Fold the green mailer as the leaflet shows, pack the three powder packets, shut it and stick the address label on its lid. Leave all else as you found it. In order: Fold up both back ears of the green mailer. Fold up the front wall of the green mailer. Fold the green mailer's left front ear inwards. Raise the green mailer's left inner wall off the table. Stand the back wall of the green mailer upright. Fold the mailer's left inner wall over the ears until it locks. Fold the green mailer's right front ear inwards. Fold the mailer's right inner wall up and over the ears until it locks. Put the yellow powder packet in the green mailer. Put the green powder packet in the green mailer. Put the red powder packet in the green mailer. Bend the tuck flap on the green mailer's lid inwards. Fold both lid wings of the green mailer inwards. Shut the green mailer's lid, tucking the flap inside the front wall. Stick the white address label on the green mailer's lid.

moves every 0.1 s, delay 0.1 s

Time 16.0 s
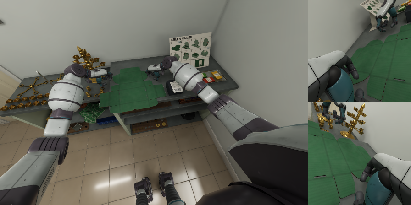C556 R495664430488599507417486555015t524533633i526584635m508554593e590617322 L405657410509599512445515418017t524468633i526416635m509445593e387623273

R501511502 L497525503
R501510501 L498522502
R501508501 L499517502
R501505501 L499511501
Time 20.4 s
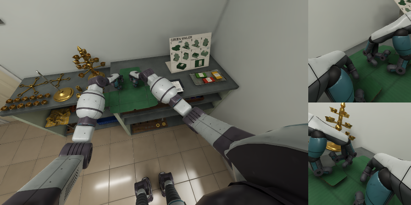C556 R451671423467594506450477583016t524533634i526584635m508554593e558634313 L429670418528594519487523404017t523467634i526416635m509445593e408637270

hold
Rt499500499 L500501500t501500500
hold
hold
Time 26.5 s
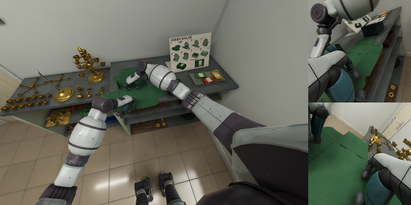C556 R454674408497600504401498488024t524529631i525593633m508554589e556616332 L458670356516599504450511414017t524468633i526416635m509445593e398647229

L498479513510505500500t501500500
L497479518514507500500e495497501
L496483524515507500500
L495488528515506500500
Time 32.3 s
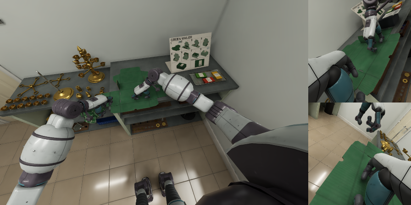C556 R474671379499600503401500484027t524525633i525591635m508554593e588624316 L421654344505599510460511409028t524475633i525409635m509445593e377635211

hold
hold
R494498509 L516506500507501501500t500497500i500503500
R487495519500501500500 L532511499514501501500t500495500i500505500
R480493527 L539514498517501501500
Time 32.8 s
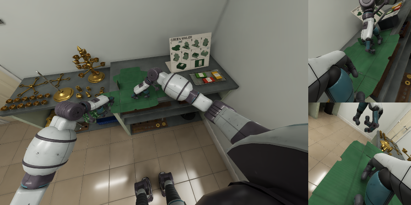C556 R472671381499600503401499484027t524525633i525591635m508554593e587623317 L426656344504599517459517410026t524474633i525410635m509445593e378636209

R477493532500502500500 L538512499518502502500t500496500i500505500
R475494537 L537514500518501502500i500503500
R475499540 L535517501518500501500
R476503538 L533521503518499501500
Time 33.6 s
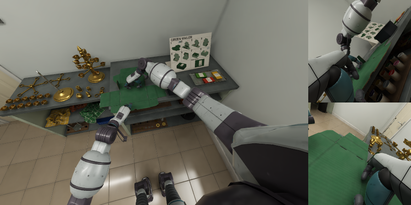C556 R455672408499600502401499486027t524525633i525591635m508554593e557614332 L454670349499577564460558429017t524469633i526417635m509446592e413651187

R502517498 L508512518t500499500i500499500m500500501
R502517498 L500507521t500499500
R502517498i500501502 L497503519t500500501
Rt501499502i500501503 L497493513
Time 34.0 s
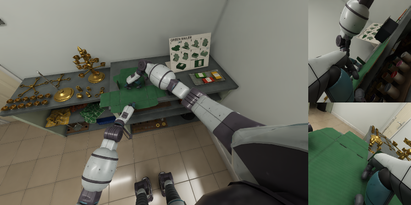C556 R455674409498600503401499487027t524525632i525591633m508554593e555615333 L457674357498573568460562432016t524468633i526417635m509446593e420654191

L499486506
Ri499501504 L499482505498502500500e492500507
Rt501499503i499501505 L499482506497504499500e482498512
L498488506
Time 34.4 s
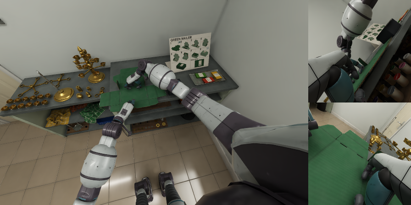C556 R454674409498600503401499487027t524525632i525591633m508554593e555615333 L456669359499574567459561432017t525468634i526416635m509446593e418654195

Ri499502505 Lt499499499
hold
Ri499503505
L499497504499501500500t499498499
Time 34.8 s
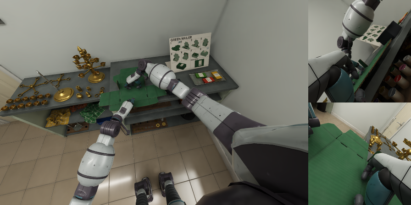C556 R454673409498600503401498487026t524525633i525591634m508554593e555615333 L456667359501575566458560432017t525468633i526416635m509446593e415653197

L498488509497505500500
Rt502498502i499504505 L496478515494509500500
L494476522493512500500
L494480526492513499500
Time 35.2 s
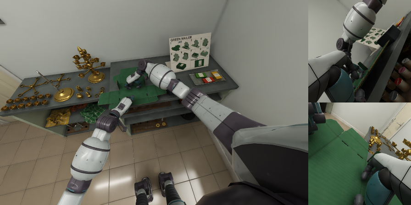C556 R454673409497600503401498487026t524525633i525590635m508554593e555615333 L456661362506578562452557433017t525468633i526416635m509446593e405651204

Ri499505504 L495486530491513499500t498498499
Rt502498503 L495491532491513499500
L493498533491513500500
Ri499506504 L492506534492512500500t497498499e471469552
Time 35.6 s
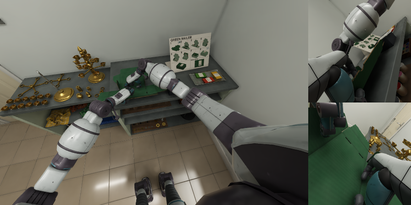C556 R454672410497600503401498486026t523526632i525591635m508554593e555615333 L455656373516585551440549437016t525468633i526416635m509446593e383639226

L492511533494508499500t497498500
Rt504496504 L493515529
L494515523498502499500
L495515519
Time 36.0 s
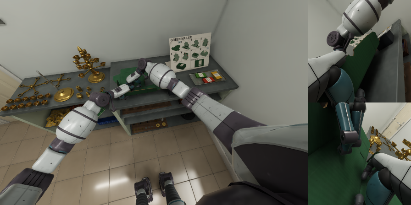C556 R455672410498600504401498487026t523526632i525591635m508554593e555614333 L453660383520587544436546439017t526468634i526416635m509446593e376631242

Rt504495504 L497514517
Lt494496499
hold
L502507513t493495498
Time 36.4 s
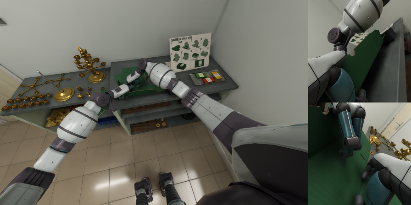C556 R455672411497600504401498487028t522525633i524592635m508554593e555614334 L452662384520587545437546438018t527469634i526416635m509446593e377631243

Rt506496503 Lt492497498i500498500
L503504510t491501499i499494501
Rt507496503 L504500506t491504500i499493500
R503525494 L504495501t492505500
Rt508496503 L505492496t494504500
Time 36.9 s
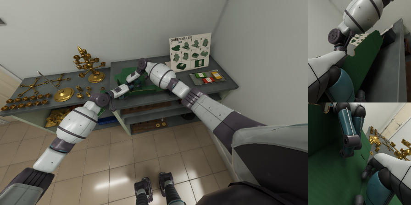C556 R454672411497600504401498487028t522525633i524592635m508554593e555614333 L452661384521587545437547438023t523472634i525411635m509446593e377631242

L505490491496501502500t497503498i500499500
R504525494t508496503 L503491487494500501500
Ri499503504 L502493485492498501500t501500498
R503524494t509496503 L503496484491497501500t502499499
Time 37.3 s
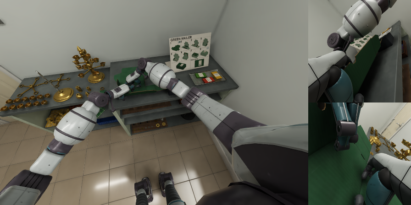C556 R454672410497600503401497486028t523525633i524593635m508554593e554614333 L454657378521588542436545437029t519477633i525409635m509446593e375630240

R503524494 L504500484489496501500t503499499
Rt509497503 L503502484489496500500t502499500
L500497485494499500500t502499500
R503520494 L495490487500502500500t501498500
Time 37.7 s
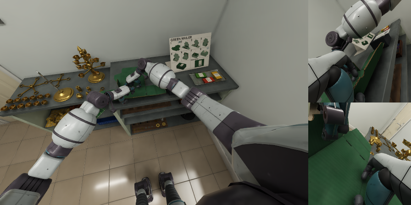C556 R454672410497600503401498486028t524524633i524592635m508554593e554614333 L455656370518593531440535428029t523477632i525409635m509446593e376631237

R507510492 L489482489507504500500
R512500489i499504503e521503496 L485478491512506500500
R516494486 L483479490511505501500t500498500
R518491484501500499500 L482484488507503501500
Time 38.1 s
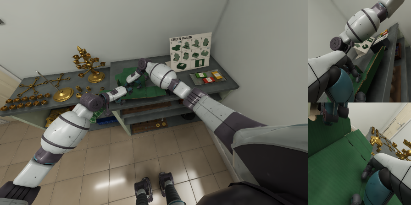C556 R456671407498600503401499486031t531523635i524595638m508554593e559615332 L452649364520590538436542435028t524475633i525409635m509446593e370627230

R519493480t499500499i500498499 L481493485501499501500
R520498476500499500500t496501499i501497498 L479501484496495501500
R520504473499498500500t493503497i501496497 L477507483492492501500t500501500
R520507472499498500500 L475511483489490501500
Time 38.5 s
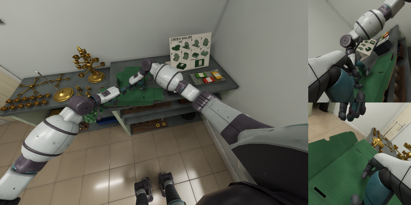C556 R464667399499600505401500486031t530522635i524594637m508554593e571617328 L443644359518589542437543436026t524474633i525409635m509446593e362621222

R518508471 L474513482486489502500
R516510470499499500500 L473515481485488502500
R511509470t499500500 L473516481485488502500
R508508472 L474515482485488502500
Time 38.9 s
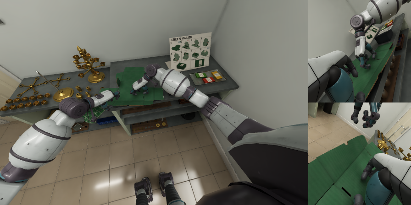C556 R471669387499600505401499484027t525525633i525592635m508554593e583621321 L431649351510596527447529420027t524475633i525409635m509446593e360619216

R504506483 L479512485488490502500
L484509489491493502500
L491505494495496501500
hold
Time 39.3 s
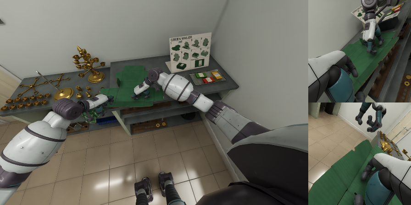C556 R474671379499600505401499484027t524525633i525592635m508554593e588624317 L422653344505599512459513409027t524475633i525409635m509446593e358617213

R500502499
L500502500
L500502500
hold
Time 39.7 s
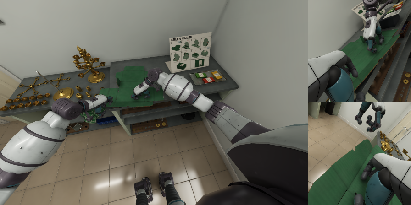C556 R473671379499600504401499483027t524525633i525592635m508554593e587623317 L421654344505599510461511409027t524475633i525409635m509446593e358616213

hold
R500502500 L500502500
hold
R500502499
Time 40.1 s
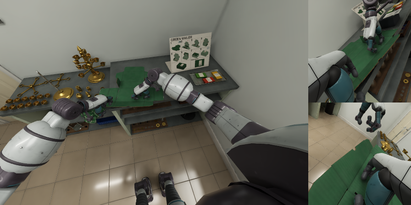C556 R474671379499600504401499483027t524525633i525592635m508554593e587624317 L421654344505599510461511409027t524475633i525409635m509446593e358616213

hold
hold
R490498508500505500500 L504503501504503500500t500497500i500503500
R479496517500510500500 L508506503508505500500t500495500i500505500
R469494525500514499500 L511508505512507500500
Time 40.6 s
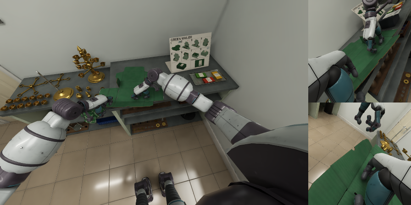C556 R472671380499600504401499486027t524525633i525591635m508554593e586624317 L422654344505599512459513410027t524475633i525409635m509446593e358617212

R465494531500515499500 L512510506515509500500t500496500i501505500
R467497540500510500500 L514510507516510500500
R474502544501505500500 L516511507516510500500t500498500
R483510536 L520512507517508499500t500498500
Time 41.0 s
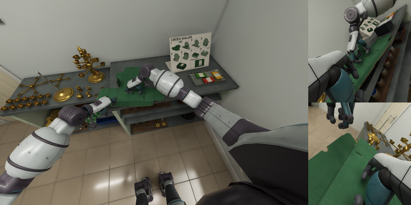C556 R459669394500600503400500504027t524525633i525591635m508554593e571622324 L427658347507595531448531420018t524469633i526416635m509446593e360618208

R490517523501500501500 L524513507518506498500t500500499i500502499m500500499
R497520509 L531516505518504498500t500501500i499500500
R501517501 L534515506518502499500t500501500i500501500
R503516498 L527514511513501499500t500497499i500503499m500500498
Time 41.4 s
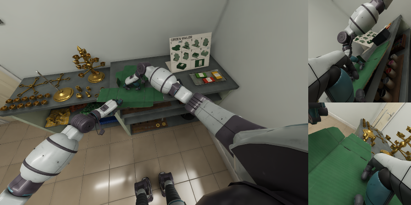C556 R453673405499600503400499505027t524525633i525590634m508554593e560620327 L438663352513583554442550436017t524468633i526417634m509446593e365623205

R503516499i499502502 L516512517508501499500t499500500i500500501m500500501
R502516499i499502503 L504508520503501499500t500499501
Rt501499502 L500504518500502500500t500500501
Ri499502504 L500492516498506501500i500499500
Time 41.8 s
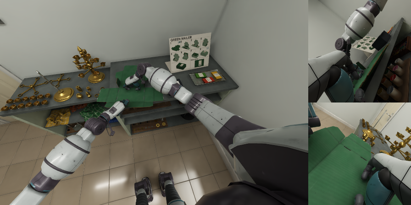C556 R453674405498600504400498506026t523525632i525591633m508554593e560620328 L446667358515575564442559444016t524468633i526417635m509446593e370629209

L501484515496509502500e465464539
Rt502498502 L500481515496510502500e464458541
Rt502498502i499503504 L501484514496511502500e468456542
Rt502498503i499503505 L499487512496509501500t499499499e474461536
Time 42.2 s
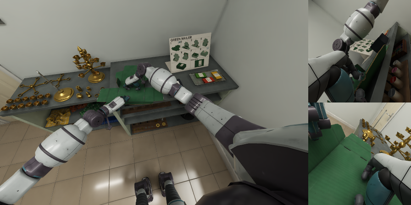C556 R453674405498600504400498506026t523525632i525590633m508554593e560620328 L447663363520578560435556449016t525468634i526417635m509446593e359618224

Ri499504505 L498492509e485476521
L499497504499502500500t498498499e495491508
Ri498505504 Le498497502
Rt502498502i498506504 Lt497498499
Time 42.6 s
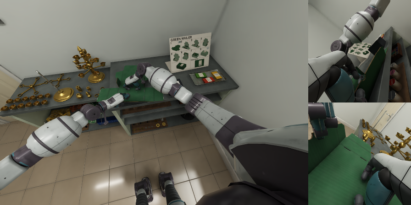C556 R453673405498600504400498506026t524525633i525590634m508554593e560620328 L446660365523580556430553452017t526468634i526417635m509446593e353608233

hold
Rt503498502i499507505
Lt497497498
hold
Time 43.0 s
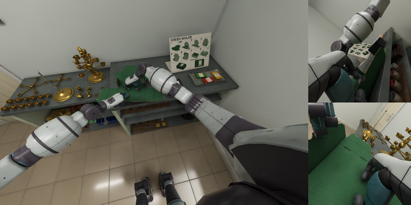C556 R453673405498600504400498506026t524525633i525590634m508554593e560620328 L446660365523580556430553452017t525469634i526417635m509446593e352607233

Ri498508505 L500498505499502501500
L500495511498505501500t497497499e494484520
L500492518497508502500e496485526
Ri498509505 L500493522496511503500
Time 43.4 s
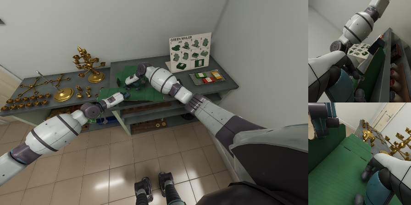C556 R453673405498600504400498505026t524525633i525590635m508554593e560620328 L447659367524581554428552454016t524468633i526417635m509446593e351604237

Rt503497502 L501495525494513503500t498497498
L501498528494514503500
Ri498510504 L501503528495514502500t498497499
L501508526496511502500
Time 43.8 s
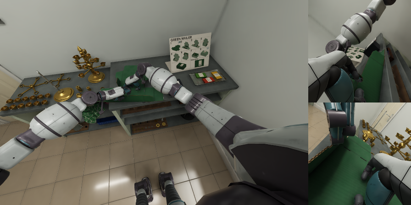C556 R453673405498600504400497505026t524525634i525590635m508554593e560620328 L447657376529585544419546464015t524467632i526417635m509446593e355605249

Rt503497501 L501512525
Ri498510504 L500514522499501500500
L500514516t499500501
Ri498511505 L499511511
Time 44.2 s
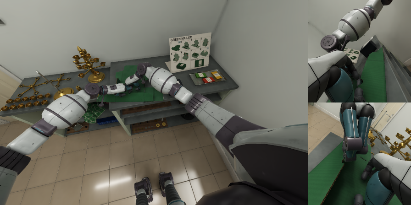C556 R453673405498600504400497505027t524525633i525591634m508554593e560620328 L448661385532587538415544471013t523465632i526417635m509446593e362609259

Rt502497502 Lt498502502e504501506
L501508507t497503503
Lt497504503
Lt496504504
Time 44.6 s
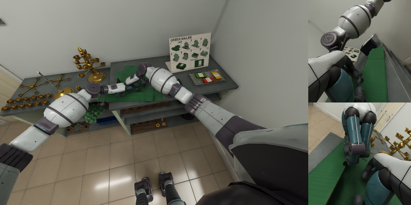C556 R453673406497600504400497506027t525525633i525592635m508554593e560620328 L447662387531587538415543470013t526464631i526417635m509446593e363608261

Rt501496502 Lt496505504
L501506504t495508504i499497500
Rt500496502 L501502501t495512505i499494500
L500497495t495515504i499493500
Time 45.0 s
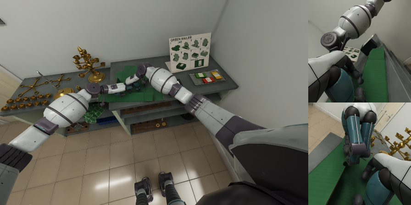C556 R453673406497600504400497506027t525525633i525592635m508554593e560620328 L447662386530587538415543470016t525466632i525415635m509446593e362608261

R501518500 L499493489500500499500t496516503
L498491484501497498500t498513501
Ri498511505 L498491480502495498500t499507499
Rt499497501 L498495478504492497500t500502499
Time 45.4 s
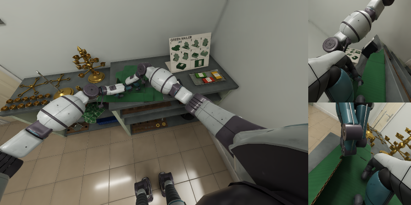C556 R453673405498600504400497506027t525525633i525591635m508554593e560620328 L447657380530586540416544468034t521482635i525409635m509446593e359606255

L500500477505488497500t501500499e483491468
R501518501 L497496478503489497500t501499500e481484474
L487482483496495497500t502494499e481476484
Rt498497502 L477475489489499497500t502493499e482472492
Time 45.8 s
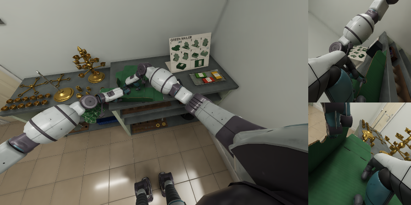C556 R453673405497600504400497506028t525524633i525591635m508554593e560620328 L446654370526583548424549458035t522482635i525409635m509446593e351601244

Ri498512505 L471474493485500498500
R503513499 L469482492484499500500
R507501495 L467493491486495502500
R511492490 L466504489487491504500
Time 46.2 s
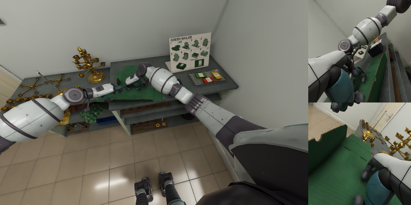C556 R454673405498600504400497506030t524523634i524593636m508554593e561620327 L434644364526591532425540447028t524476633i525409635m509446593e344589240

R514489483t500501499 L466510486488488505500
R516489477500499499500t500503499i500496499 L466514483489487506500
R519497471500498499500i502491496e529504489 L466519482489486506500
R519503468500498499500i502490496 L469519485490487506500
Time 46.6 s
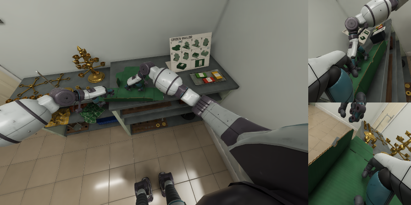C556 R460668396499600504400499505032t524524634i523600639m508554593e570622324 L418649357514597519434523428028t524476633i525409635m509446593e339580234

R517508467499498499500t501500499 L474515489491490505500
R512509467 L483510492493493503500e497493496
R506509467 L492505496
R503508473
